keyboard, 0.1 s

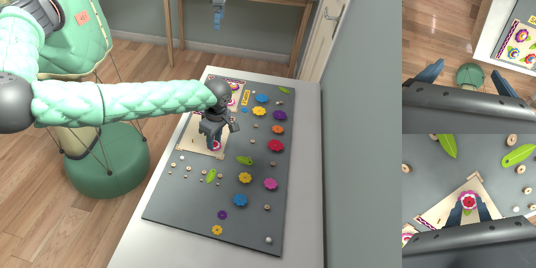R 48 702 636, 0 100 0, -62 0 -78, 33. L 81 531 1192, 0 100 0, -21 0 -98, 110. Camera 739, 0 72 69, 100 0 0

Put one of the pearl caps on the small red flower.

R> r5
